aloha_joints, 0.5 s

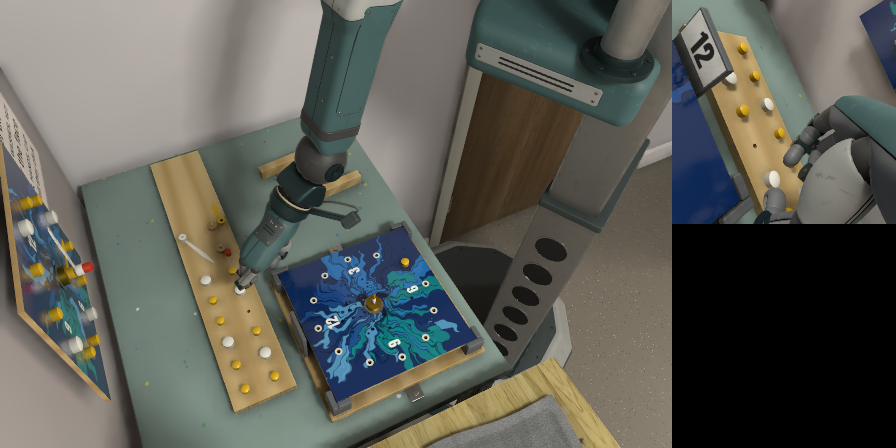R joints -69 68 97 -26 -19, 267 545 58, 22 1 -98, 10 99 4, 14, tips 17 26 107, 17 67 108, 6 43 74. Torso joints 868. Base. Camera -119 861 840, 35 -48 -80, -81 -59 -1
[-1.203, 1.190, 1.686, -0.445, -0.333, 0.15, 0.017, 0.026, 0.107, 0.017, 0.067, 0.108, 0.006, 0.043, 0.074, 0.868, 0.000, 0.000, 0.000]

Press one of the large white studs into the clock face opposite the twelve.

[-1.174, 1.340, 1.453, -0.384, -0.397, 0.15, 0.018, 0.026, 0.107, 0.018, 0.068, 0.108, 0.006, 0.043, 0.074, 0.868, 0.000, 0.000, 0.000]
